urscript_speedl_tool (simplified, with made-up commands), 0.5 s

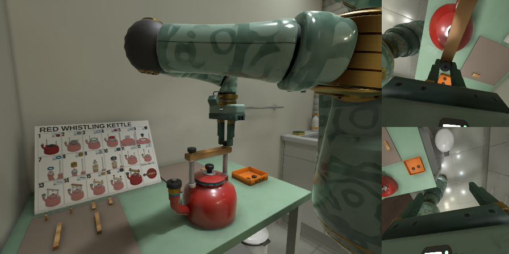R 499 -66 825, -2 100 2, 84 1 54, 110. L 114 123 556, 0 100 0, -63 0 77, 25. Base. Camera 345, 0 13 99, 100 0 0

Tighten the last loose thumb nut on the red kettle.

right: speedl(in_tool([0.000, 0.000, 0.000, 0.00, 0.00, 0.00]), a=5)
right: rq_move(0)
left: speedl(in_tool([0.000, -0.001, 0.002, 0.00, 0.00, 0.39]), a=5)
left: rq_move(210)
set_base([0.000, 0.000, 0.000])
